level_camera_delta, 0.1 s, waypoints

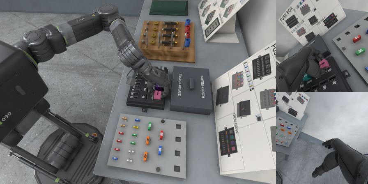R -283 334 27, 0 100 0, 90 0 -43, 96, tips 15 -12 123, 21 106 124, 4 106 125, -13 107 122, -28 104 102. L 49 603 430, 0 100 -1, -99 0 17, 22, tips 15 -28 124, 23 -64 125, 6 -65 125, -10 -42 56, -22 -42 51. Base. Camera 655, -5 81 59, 100 6 0

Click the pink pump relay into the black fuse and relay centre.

R499500500500500500500 L500505501501500501486t504469487i498517494m500514493r500501501l501501501 B500500500
